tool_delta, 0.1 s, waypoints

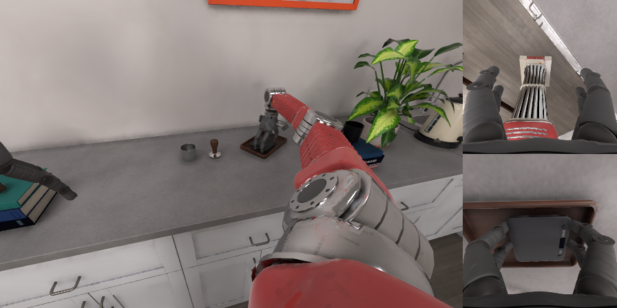R 166 469 791, -6 100 5, -65 0 -76, 94, tips 18 -56 147, 18 54 147, -18 54 147, -18 -56 147. L -347 249 189, 0 100 0, 52 0 86, 126, tips 18 74 147, 18 -74 147, -18 -74 147, -18 74 147. Camera 1406, 0 56 83, 100 0 0

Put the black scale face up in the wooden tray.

R500499506500499499485t500524500i500460495m500458494r500543495 L500500501500500500500
